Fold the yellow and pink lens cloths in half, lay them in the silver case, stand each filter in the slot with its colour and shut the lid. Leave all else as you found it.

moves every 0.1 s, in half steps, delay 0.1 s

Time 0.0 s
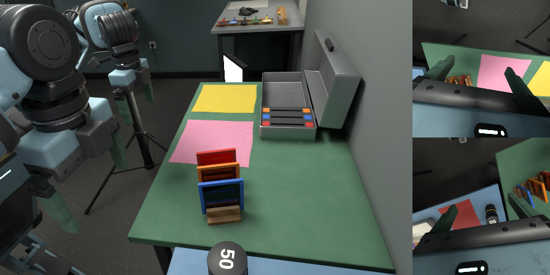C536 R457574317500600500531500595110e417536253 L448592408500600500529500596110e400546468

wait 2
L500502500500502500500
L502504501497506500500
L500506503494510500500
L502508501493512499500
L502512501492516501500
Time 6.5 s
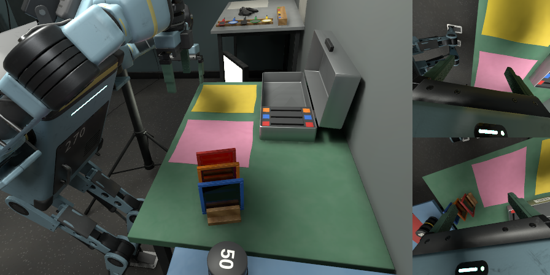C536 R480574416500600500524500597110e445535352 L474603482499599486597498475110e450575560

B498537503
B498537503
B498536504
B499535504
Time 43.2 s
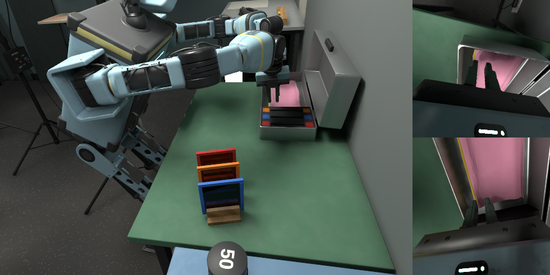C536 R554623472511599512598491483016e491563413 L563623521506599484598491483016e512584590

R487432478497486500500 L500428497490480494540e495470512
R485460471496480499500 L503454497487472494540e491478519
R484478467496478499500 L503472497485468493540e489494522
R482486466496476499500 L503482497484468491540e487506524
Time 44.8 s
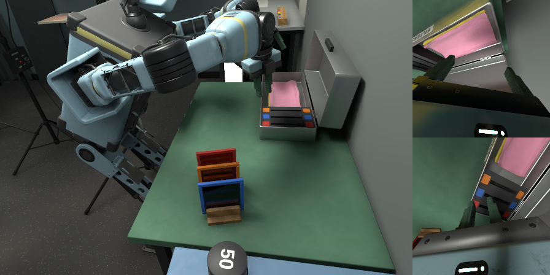C536 R538605442511599507585487551026e477554386 L564600521555578470563484576109e504581604

R467492434494468498500 L500484500488476492500
R462492425493466496500 L500486500491482495500
R458492418491466498500 L500486500494486498500
R456494417493466499500 L498486499495490496500
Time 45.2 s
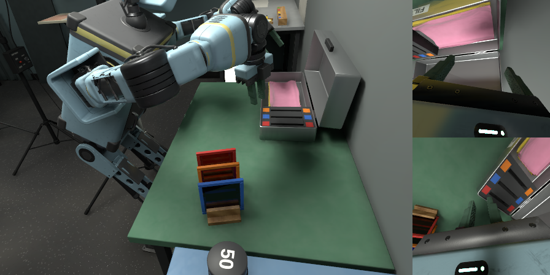C536 R529603425512599505569488572026e467555373 L564597521561574473552487584109e504581604

R457494415494464498500e435508443 L500488500495490496500
R456494417493464496500e430506447 L499488502494490498500
R454494415493464496500 L499488502496490499500
R456496414491464498500 L499488502497490497500
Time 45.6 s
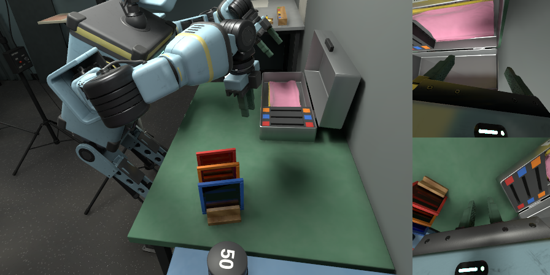C536 R520602408514599504549490587026e451558361 L564594521564573475546490588109e504581603

R457494415491464498500 L500488500495490496500
R458496418493464496500 L500486500494488498500
R458502418493466496500 L499482502493486496500
R456508417491466498500 L499478502491482495500
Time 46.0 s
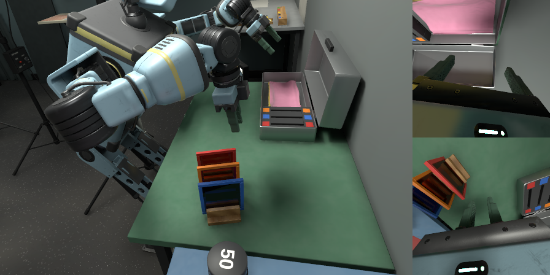C536 R511602390516599502524494597026e436564353 L564591521568570478538492592109e505580602

R457514415493464499500e429524478 L499474502490478494500
R459518419494464498500e431522482 L497472503490478494500e506482490
R467516434494470498500 L496476502491480495500
R474512451494478498500 L499482502493486496500
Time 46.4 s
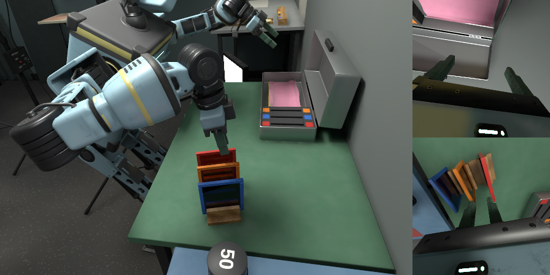C536 R502605373517599502498498600026e422569349 L563585521574565484522499598109e506577601

R487508473 L502492501496492499500
hold
R502500501500500500500
hold
R500504500500500500492
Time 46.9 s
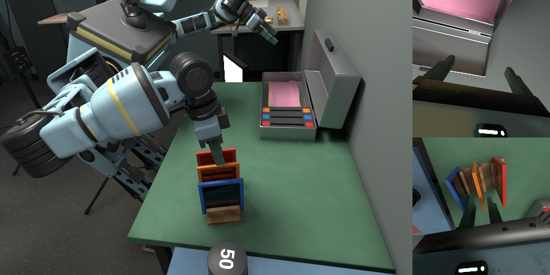C536 R500606369517598501493500600026e419570348 L564584522575564486519500598109e507577600

R498522499
R496542499500502500500
R497550500
R500546500500502500500
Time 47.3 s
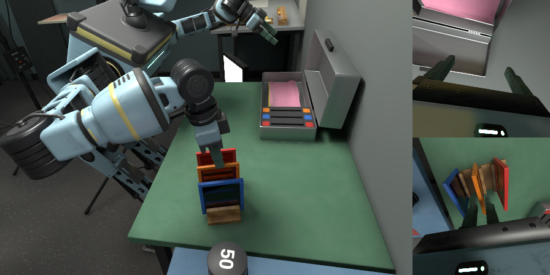C536 R500612369517598501494500600018e417573348 L564584521575565486519500598109e507577600

R500528500
hold
hold
R500498500500500500482
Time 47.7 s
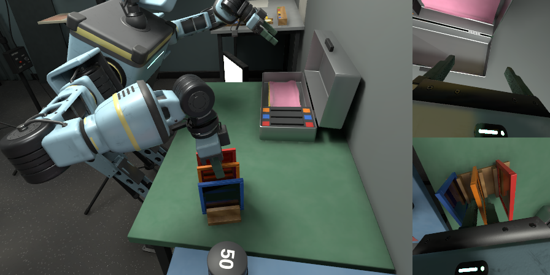C536 R500617369517598501495500600018e417574348 L564584522575565486519500598109e507577600

hold
hold
hold
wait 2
R500470500
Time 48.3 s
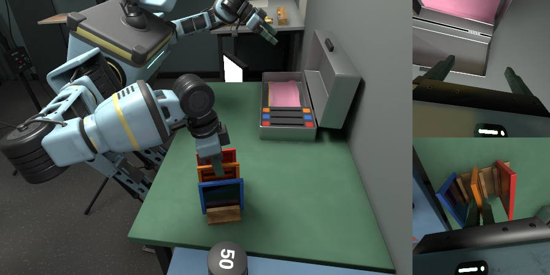C536 R500617369517598501495500600007e417574348 L564584521575565486519500598109e507577600

R507442501
R538442502500502500500
R571458504500504500500e570464514
R594476505500506500500
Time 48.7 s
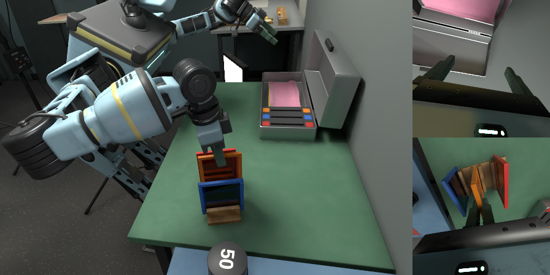C536 R505607369517599501496499600007e426569350 L563584522575564486519500598109e507577600

R603486507500508500500
R602494514500508500500
R598496524498506499500
R577496551498506499500
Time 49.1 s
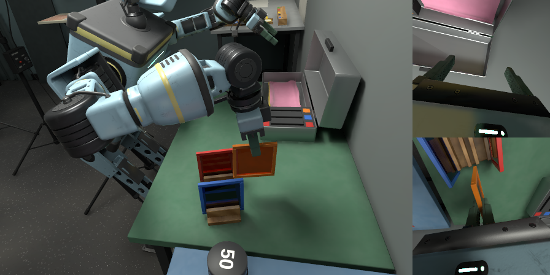C536 R527604372517599500501499600007e446564357 L564584521575565486519500598109e507577600

R556494578498508499500e562480538
R540494594498508499500e551480536
R531496599501506498500e548482536
R530496600501504498500
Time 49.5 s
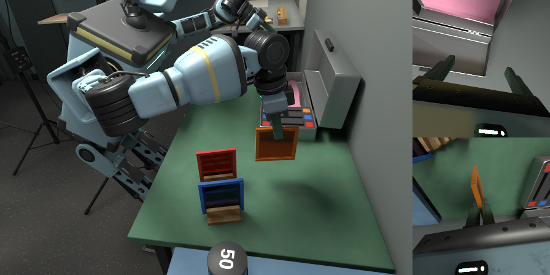C536 R539603389517599498506500600007e459560365 L564584522575565486519500598109e507577600

R528496599500506500500
R527494600500506500500
R528494599502506501500
R529496597502506501500
